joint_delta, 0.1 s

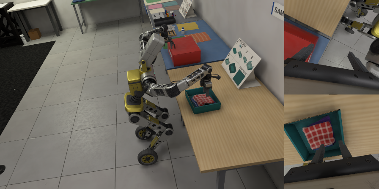R joints 135 54 -122 86 -65 98 24, 454 -339 946, 0 0 -100, 5 -100 0, 45. L joints 169 66 -125 113 -46 115 -29, 269 307 1041, 0 0 -100, -97 -23 0, 110. Torso joints 228. Base. Camera 10 -1656 2006, -2 80 -59, 98 -9 -15

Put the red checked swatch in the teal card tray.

R504501502499501505499509 B500500500
